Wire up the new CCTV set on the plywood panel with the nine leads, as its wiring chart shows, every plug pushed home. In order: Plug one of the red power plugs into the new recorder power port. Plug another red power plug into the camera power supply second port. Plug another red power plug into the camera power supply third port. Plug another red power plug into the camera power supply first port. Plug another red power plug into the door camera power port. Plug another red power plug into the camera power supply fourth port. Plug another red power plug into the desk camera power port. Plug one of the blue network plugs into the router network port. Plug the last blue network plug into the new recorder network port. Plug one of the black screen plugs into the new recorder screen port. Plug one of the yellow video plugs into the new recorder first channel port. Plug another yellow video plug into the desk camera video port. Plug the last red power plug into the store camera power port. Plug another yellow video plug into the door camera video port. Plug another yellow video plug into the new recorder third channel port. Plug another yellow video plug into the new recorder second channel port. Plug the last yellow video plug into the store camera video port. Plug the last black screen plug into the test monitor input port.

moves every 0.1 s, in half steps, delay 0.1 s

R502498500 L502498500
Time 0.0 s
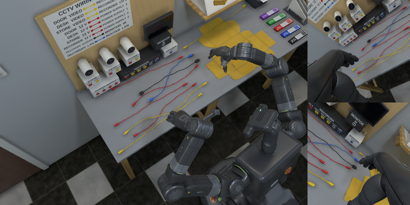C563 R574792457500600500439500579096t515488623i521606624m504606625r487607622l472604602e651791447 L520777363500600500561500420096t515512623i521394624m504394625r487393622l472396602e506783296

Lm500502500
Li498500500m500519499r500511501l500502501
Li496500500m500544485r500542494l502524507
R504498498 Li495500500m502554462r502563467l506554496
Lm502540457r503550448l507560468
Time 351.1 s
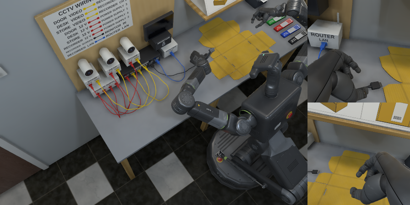C563 R638796530458588479456500590014t515526625i515567625m506543574r490540566l479539560e731803512 L563842509547570553575500434022t515479624i515427625m506457574r490460566l479461560e524792398

L508532503
L502522498
hold
hold
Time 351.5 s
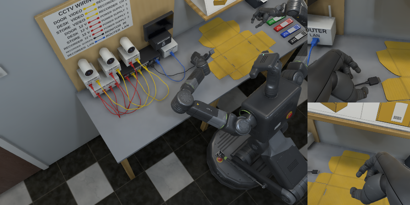C563 R638796530458588479456500590014t515526625i515567625m506543574r490540566l479539560e731803512 L565848511549571551573500431022t515479624i515427625m506457574r490460566l479461560e523796401

hold
hold
L511508513496502502500
L522518528493502507500e522492550
L529526538493502509500e527490558
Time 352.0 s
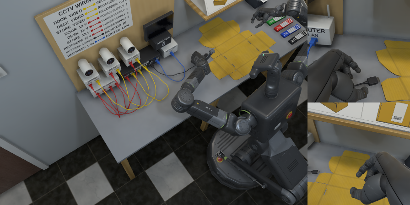C563 R638796530458588479456500590014t515526625i515567625m506543574r490540566l479539560e731803512 L566849513548572550572500431022t515479624i515427625m506457574r490460566l479461560e524796403

L527526534493502509500t501497500i500503500e527498556
L518528521t501492500i500508500e515512539
L509526509t500497500i500504500e506520524
L502512502t500493499i500507499m500500499r500500499l500500499e501514510
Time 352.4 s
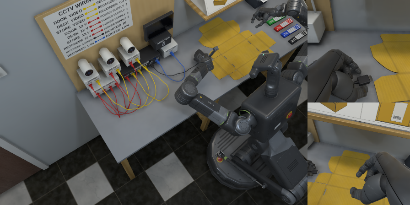C563 R638796530458588479456500590014t515526625i515567625m506543574r490540566l479539560e731803512 L571856519545577546571500430014t515474624i515432625m506457574r490460566l479461560e529796413

L502504498t499500500i500502500m500499500r500499500l500499500e502502506
Lt499497500i500504500e502502506
Li500504500l500500501
Lt499497500
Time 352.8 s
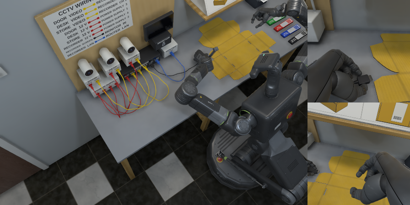C563 R638796530458588479456500590014t515526625i515567625m506543574r490540566l479539560e731803512 L571856519545576546571500430011t516472624i516436625m507456574r490459566l479460559e529797414

Lt499498500i500501500
Lt500491498i501509498m500500499r500500498l500500499
Lt501482494i503518493m500500497r500500497l501500497
Lt501477492i504523491r500500497
Lm500500497r500500497l501499497
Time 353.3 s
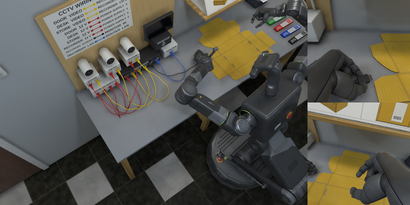C563 R638796530458588479456500590014t515526625i515567625m506543574r490540566l479539560e731803512 L571856519545576546571500430007t517469624i516439625m507456573r490459565l479461559e529797414

Lm500500497r500500497
Lm500500497r500500497l500500498
Lm500500497r500500497l500500498
L502486496
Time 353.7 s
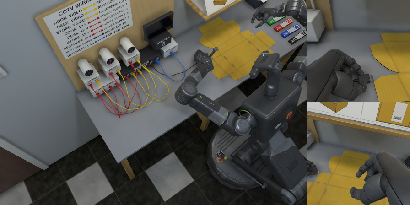C563 R638796530458588479456500590014t515526625i515567625m506543574r490540566l479539560e731803512 L571857519545576546571500430006t517468624i520439625m507456569r490459561l479460555e529797414

L502462496t501480493i499521491m500500497r500499497l500499498
L495442488502492500500t503484495i498517493m500500497l500499498
L486438471502482502500t505491498i498510497m500500497r500499497l500499498
L476446456502472502500t504494498i500506498m500499497r500499498l500499498
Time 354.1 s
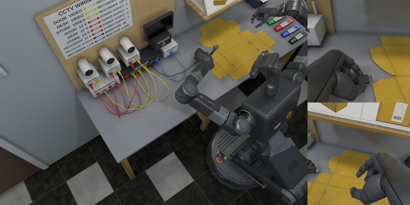C563 R638796530458588479456500590014t515526625i515567625m506543574r490540566l479539560e731803512 L571850519544576547573500431006t515468624i517439625m507456565r490459558l478459553e529793413

L472458450502466500500t502492498i501507498e499468468
L470468450502462500500t500491498i501508498r500498499
L466470453502462500500t500488497i502512496
L464470457502462500500t500484495i502516494
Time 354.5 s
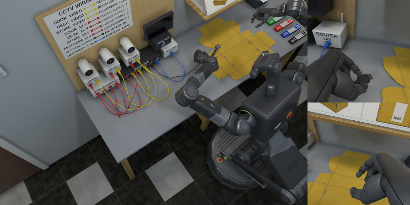C563 R638796530458588479456500590014t515526625i515567625m506543574r490540566l479539560e731803512 L565841510532576557587501450008t518469624i515439625m507455562r490458556l478458551e529787406

L461470461502462500500i503517494
L459472465502462500500t501482494i503518494
L459472465502462500500
L459470467502462502500e509478493
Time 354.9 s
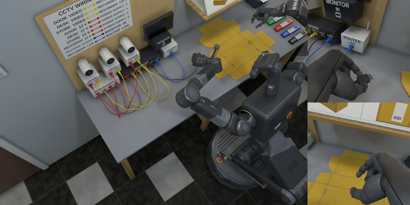C563 R638796530458588479456500590014t515526625i515567625m506543574r490540566l479539560e731803512 L556835502515574565597502475007t517469624i516439625m507455562r490457556l478458551e529783402

L459470467502462502500t501484495i503516494e514474495
L459470469502462500500t500486496i502514495
L459472469502464500500t500487496i502513495
L457470469502464500500t500490497i502510497
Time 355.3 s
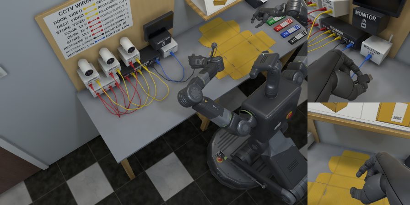C563 R638796530458588479456500590014t515526625i515567625m506543574r490540566l479539560e731803512 L547830496497573568600502502007t517469624i516439625m507455562r490457556l478458551e532778400

L455470469502462502500t500489497i502511497
L454470476502462502500
L451472484502462500500t500488497i502513496
L443470493502462500500t500493498i501508497
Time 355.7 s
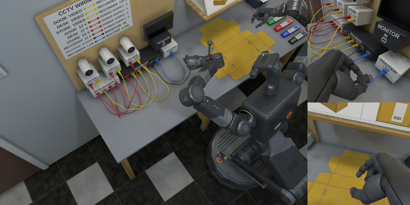C563 R638796530458588479456500590014t515526625i515567625m506543574r490540566l479539560e731803512 L537824490478572566596502529007t517469624i516439626m507455562r490457556l478458551e533775400

L438470501502462500500t499496499i500505498m500500502r500501501l501500501
L435474511502464502500t499497499i500504499m500501503r500501502l501501502
L431480522502468502500t500495499i501505499m500501503r500501503e515502537
L437490535502476500500t500492498i501508498e516508545
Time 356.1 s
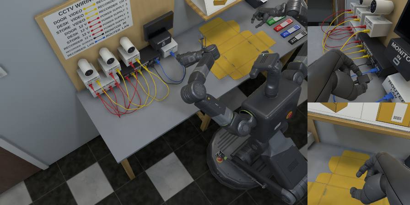C563 R638796530458588479456500590014t515526625i515567625m506543574r490540566l479539560e731803512 L524818490462571559585502553008t516470624i515438625m507455564r490457557l479459552e536775404

L448504546502488500500m500499500r499500500e514516549
L460510549t500491498i501510497m500499499r499499498l500499499
L469506543t501490498m500499498
L480498526t501489497i502511496
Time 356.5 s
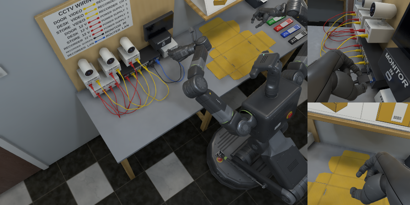C563 R638796530458588479456500590014t515526625i515567625m506543574r490540566l479539560e731803512 L512818499455571554578501563007t516469624i515439625m507455565r490458558l479459552e538777413

L493498511t501492498i502509497r500500499l500500499
Lt500494498i501507498
Lt500496499i500505499m500501501r500500501l500500501
Lt500495499m500501502r500501501l501501502
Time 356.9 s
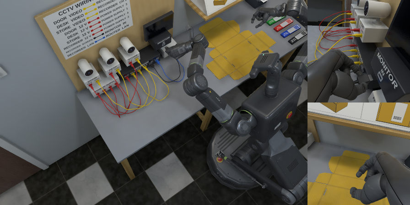C563 R638796530458588479456500590014t515526625i515567625m506543574r490540566l479539560e731803512 L510818503455571555578501562008t516469624i516439625m507455563r490457556l478458551e539779416

Lt500494498i501506498r500501501
hold
Lt500495499r500500501
L496496500500504500500t500493498i501507498
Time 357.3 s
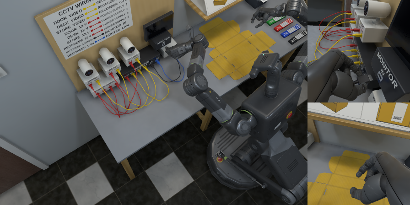C563 R638796530458588479456500590014t515526625i515567625m506543574r490540566l479539560e731803512 L510819503455571555578501562007t516470624i515439625m507456565r490458558l478459553e539779416

L488496505500510498500t501490498i502510498m500500499r500499499l500499499
L485494507498514496500i501510497m500499499
L487494507498516496500m500499498r500499498
L492496505500512496500t501492498i501508498l500500499
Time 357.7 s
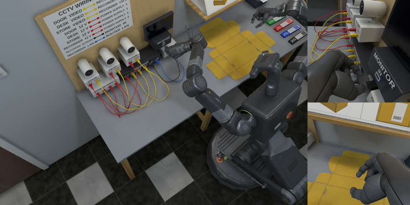C563 R638796530458588479456500590014t515526625i515567625m506543574r490540566l479539560e731803512 L508818505459572557582501557007t516469624i516439625m507456564r490457557l478459552e538779415

Lt500493498i501506498
Lt500494498m500500501
Lt500495499i501505499r500501501l501500501
Lm500501502r500501502
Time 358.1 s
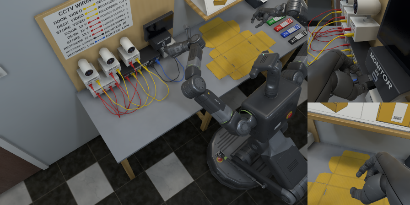C563 R638796530458588479456500590014t515526625i515567625m506543574r490540566l479539560e731803512 L507818506464573559585500553008t516470624i515439625m507455563r490457556l478459551e537779413

Lt501493498i501507498
hold
Lt500495498i500506498
L500496498498498498500t500495499i501505499m500500501l500501501
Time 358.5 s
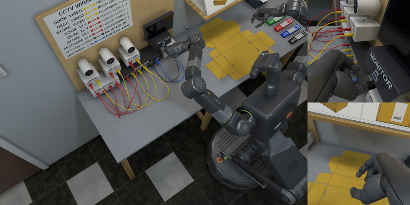C563 R638796530458588479456500590014t515526625i515567625m506543574r490540566l479539560e731803512 L507818506464572559585500553007t516469624i516439625m507456565r490458558l478459552e537779413

L498496500496498498500t500493498i501506498
L496498504t500492498i501508498m499500500r500500499l501500500
L493498507m500499499l500499499
L493498507m500499498r500499498
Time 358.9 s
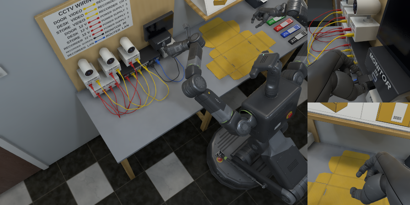C563 R638796530458588479456500590014t515526625i515567625m506543574r490540566l479539560e731803512 L507818506464574557584500554007t516469624i515439625m507456566r490458558l478459553e538780415

L494498506l500499499
L496496504
L496496502
hold
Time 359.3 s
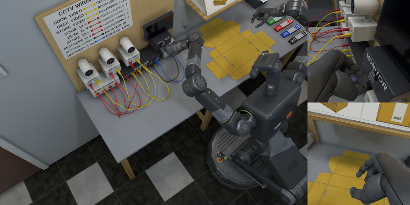C563 R638796530458588479456500590014t515526625i515567625m506543574r490540566l479539560e731803512 L506818508464574557584500554008t515469624i515439626m507455564r490457557l478458552e538780416

Lt502492498i501509497
Lt503490498i502510497m500500499
Lt503489497i502511496
Lt503486496i502513495l500500499
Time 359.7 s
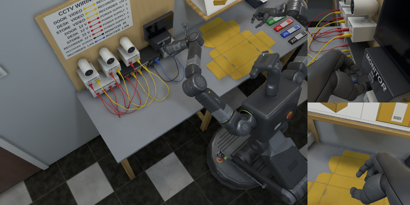C563 R638796530458588479456500590014t515526625i515567625m506543574r490540566l479539560e731803512 L505818508464574557584500554007t515469624i515439625m507455564r490457557l478458552e538780416

hold
L500498500t503484495i503515495
L500496502t503481493i503519493
L498494504504494498500t504472489i505527488
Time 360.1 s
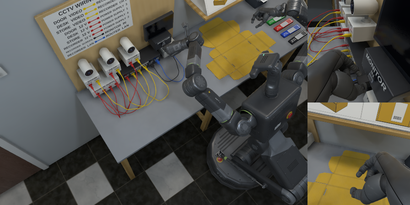C563 R638796530458588479456500590014t515526625i515567625m506543574r490540566l479539560e731803512 L505818508464574557584500554007t516469624i516439625m507455563r490457556l478458551e538780416

L496496506506490494500t504471488i506529487
L497498508505486492500
L497498510507484491500
L495498510507486491500
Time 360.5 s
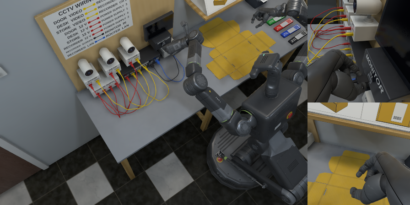C563 R638796530458588479456500590014t515526625i515567625m506543574r490540566l479539560e731803512 L505817509463574556580496559006t514468623i515439625m507455563r490457556l478458551e540781419

L495500512507486491500
L493502513506490494500t509473489i506530486r500500499
L493502515504494496500
hold
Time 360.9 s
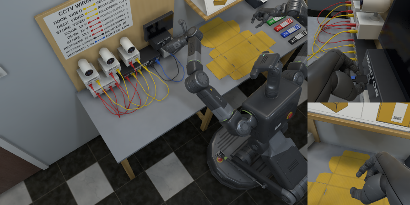C563 R638796530458588479456500590014t515526625i515567625m506543574r490540566l479539560e731803512 L505817510461574555574489567005t511467623i515439625m507455563r490457556l478458551e542783423

hold
Lt512473489i506529486
hold
hold
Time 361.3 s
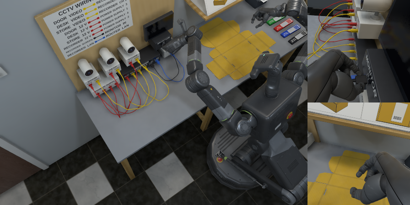C563 R638796530458588479456500590014t515526625i515567625m506543574r490540566l479539560e731803512 L505817511461574555573488568005t511467623i515439625m507455563r490457556l478458551e542783424

L498498502
L500498496500500500500t509479493i504523491
L500498496t503493498i501508498
Lt499500500i500499500
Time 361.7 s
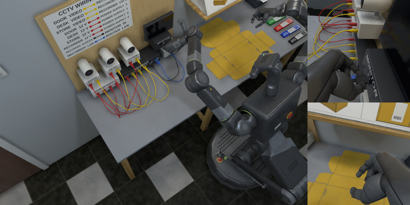C563 R638796530458588479456500590014t515526625i515567625m506543574r490540566l479539560e731803512 L505817510461574554573488568006t512467623i515438625m507455563r490457556l478458551e542783423

Lt499501500i500499500
Lt500502500i500499500
Lt501502500i500499500
Lt501506500i500495500m500500502r500501502l500501501
Lt502508500i500492499
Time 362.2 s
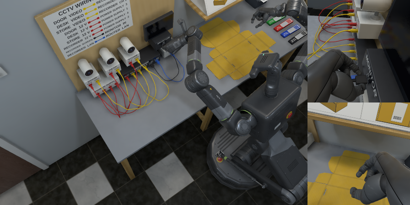C563 R638796530458588479456500590014t515526625i515567625m506543574r490540566l479539560e731803512 L505817511461574555573488568009t511470623i515435626m507455563r490457556l478458551e542782423

Lt503506501i500494500m500501507r500501505l501502505
Lm499500506r500501504l501501504
Lm499500506r500503504l501501506
Lt501501500i500501500m500501505r500501505
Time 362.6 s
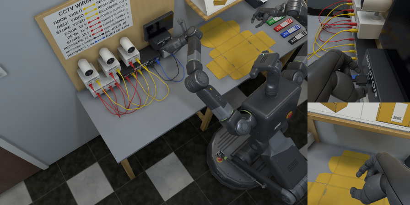C563 R638796530458588479456500590014t515526625i515567625m506543574r490540566l479539560e731803512 L505817510461574555573488568020t514477624i515428625m507456569r490459560l478460555e542782423

Ll500501503
Lm500500502r500499503
Ll500500501
L500498496
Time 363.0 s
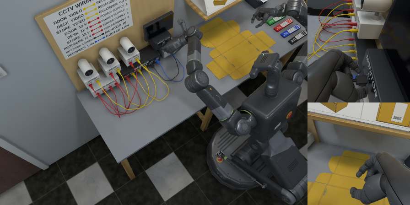C563 R638796530458588479456500590014t515526625i515567625m506543574r490540566l479539560e731803512 L505817510461574555573488568020t515478624i515429626m506456574r490460566l478461559e542782423

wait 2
L511486481
L523474462
L534462445
L541458435
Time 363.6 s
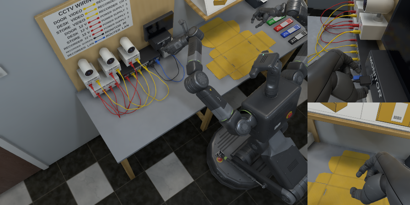C563 R638796530458588479456500590014t515526625i515567625m506543574r490540566l479539560e731803512 L507815507461574555573488568020t515478624i515429626m506456574r490460566l478461559e541780420

L546456428
L548456424
L550456424
L548456424e502468446
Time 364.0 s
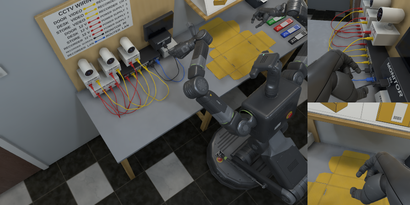C563 R638796530458588479456500590014t515526625i515567625m506543574r490540566l479539560e731803512 L516806493461574555573488567021t515478624i515429626m506456574r490460566l478461559e538773407

L548458426e506468447
L545460430
L539464439
L532468447
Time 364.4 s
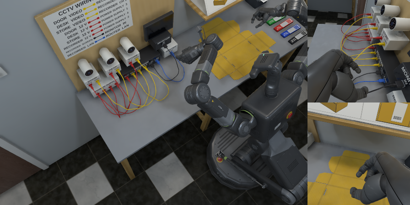C563 R638796530458588479456500590014t515526625i515567625m506543574r490540566l479539560e731803512 L526798478461574555573488567021t515478624i515429626m506456574r490460566l478461559e539767396

L525476458
L519482466
L511488481
hold
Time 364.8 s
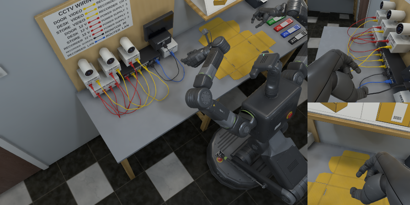C563 R638796530458588479456500590014t515526625i515567625m506543574r490540566l479539560e731803512 L532793469461574555573488567021t515478624i515429626m506456574r490460566l478461559e539764390

L500498498
hold
hold
hold
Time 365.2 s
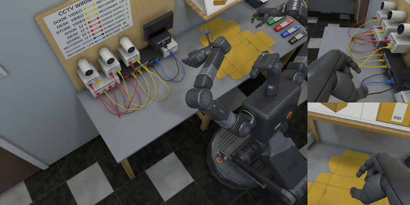C563 R638796530458588479456500590014t515526625i515567625m506543574r490540566l479539560e731803512 L532792469461574555573488568021t515478624i515429626m506456574r490460566l478461559e540764389

hold
hold
hold
hold
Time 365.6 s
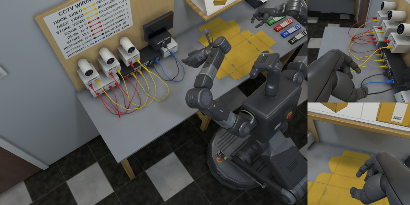C563 R638796530458588479456500590014t515526625i515567625m506543574r490540566l479539560e731803512 L532792469461574555573488568021t515478624i515429626m506456574r490460566l478461559e540764389

hold
hold
hold
hold
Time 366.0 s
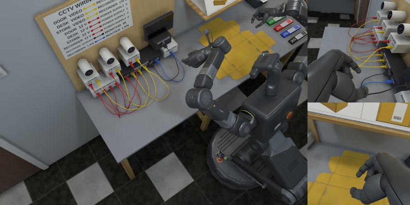C563 R638796530458588479456500590014t515526625i515567625m506543574r490540566l479539560e731803512 L532792469461574555573488568021t515478624i515429626m506456574r490460566l478461559e540764389

done
